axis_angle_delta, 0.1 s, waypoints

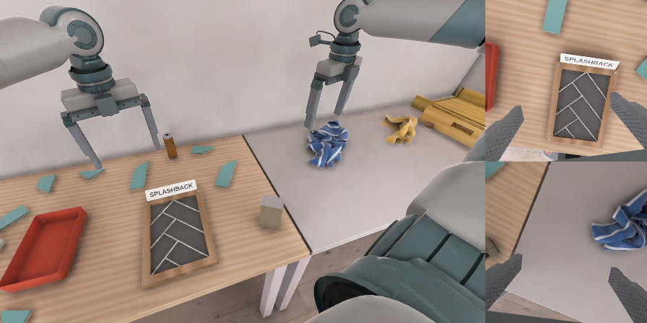R 446 -582 269, 0 0 -100, 0 -100 0, 128. L 621 -52 262, 0 0 -100, 0 -100 0, 128. Base. Head -35 41. Camera 125 -52 592, 61 -43 -66, -57 -82 0

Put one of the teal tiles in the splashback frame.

right position: 0.0 0.1 0.1; rotation: -0.99 -0.13 0.04 0.2
left position: 0.0 0.1 0.0; rotation: -0.70 -0.71 0.11 0.2
base: 1.2 0.2 -2.8
